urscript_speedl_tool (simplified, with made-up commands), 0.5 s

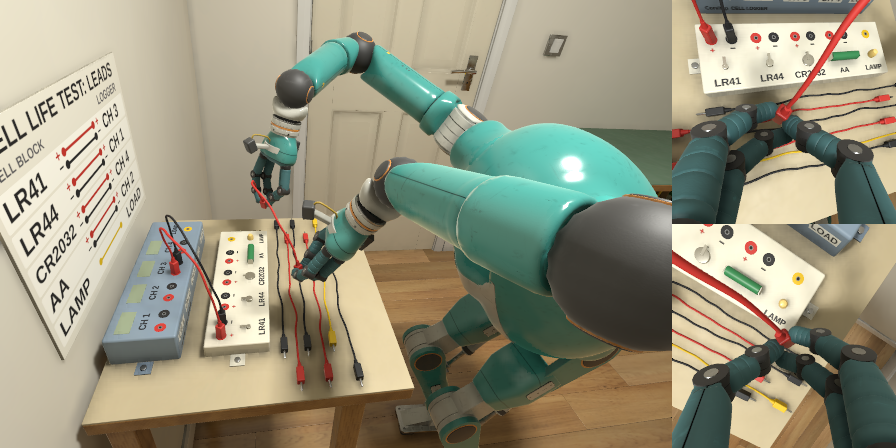R -115 408 702, -22 97 -14, -69 -5 72, 0, tips 0 -9 144, 12 12 147, -12 -1 143. L -18 416 491, -53 83 18, 6 -18 98, 0, tips 0 7 144, 12 -13 147, -12 2 144. Base. Camera 526, 5 55 83, 100 -8 0

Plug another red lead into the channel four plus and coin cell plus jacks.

right: speedl(in_tool([0.195, 0.038, 0.043, 0.35, 0.69, 0.46]), a=5)
right: rq_move(255)
right: set_thumb([0.000, 0.022, -0.015])
right: set_index([0.000, -0.020, -0.013])
right: set_middle([0.000, -0.018, -0.011])
left: speedl(in_tool([0.065, 0.016, 0.053, 0.08, 0.27, -0.45]), a=5)
left: rq_move(254)
left: set_thumb([0.000, 0.000, 0.000])
left: set_index([0.000, 0.000, 0.000])
left: set_middle([0.000, 0.000, 0.000])
set_base([0.000, 0.000, 0.000])
